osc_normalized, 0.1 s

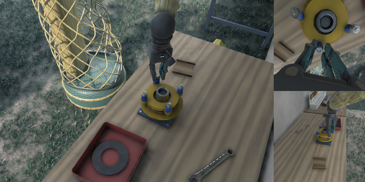R 594 -640 152, 0 1 -100, -93 -37 0, 25. Camera 626 -1288 815, -12 63 -77, 98 18 0

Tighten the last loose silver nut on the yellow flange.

[0.002, -0.003, -0.003, 0.004, -0.013, 0.290, 0.56]
